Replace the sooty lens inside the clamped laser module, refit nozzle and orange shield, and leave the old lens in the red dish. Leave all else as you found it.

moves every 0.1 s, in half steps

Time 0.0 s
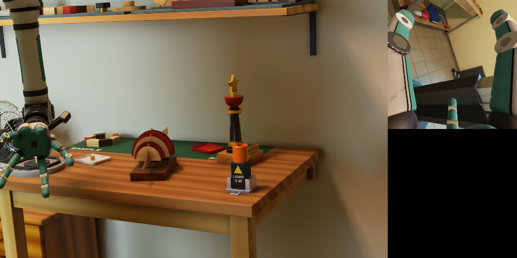C512 R400595607512531406401495486158t500410647i585472647m553573647r447573647l415472647e382475657

R498498498
B501496500
B504487499
B509475497
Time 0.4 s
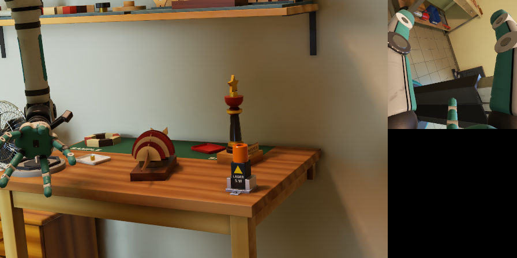C512 R402595607512530406401495486158t500410647i585472647m553573647r447573647l415472647e384475657

B513463496
B516453496
B518446495
R502500498 B519442495
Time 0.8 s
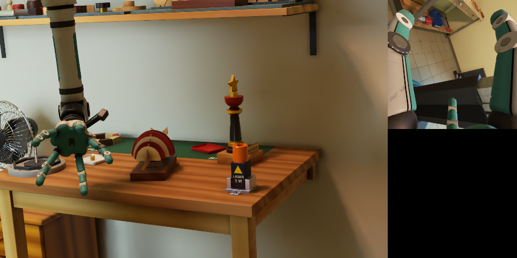C512 R422595608511530405401495487158t500410647i585472647m553573647r447573647l415472647e405475658

B519441495
B519444495
B517449495
B515457495
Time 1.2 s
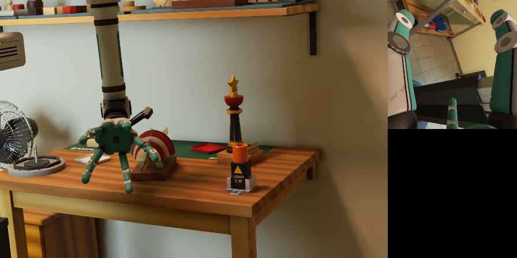C512 R449595608509531405401495489158t500410647i585472647m553573647r447573647l415472647e432475658

B511467496
B507479498
B503491500
hold
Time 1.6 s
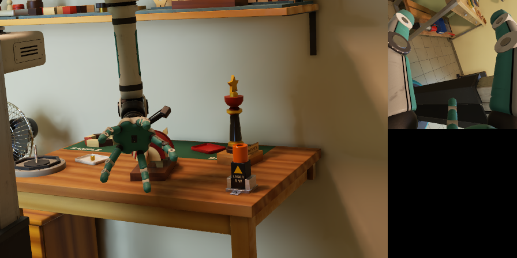C512 R460595608509531405401495489158t500410647i585472647m553573647r447573647l415472647e444475659

hold
hold
hold
hold
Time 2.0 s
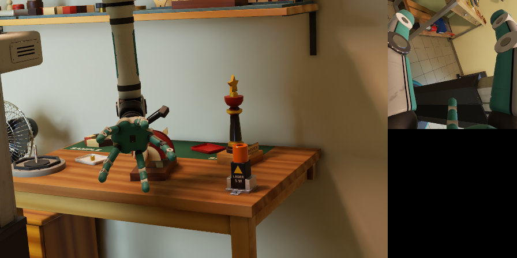C512 R460595608509531405401495489158t500410647i585472647m553573647r447573647l415472647e443475658

hold
hold
hold
R492496499505508493500t500503500i497501500m498498500r502498500l503501500
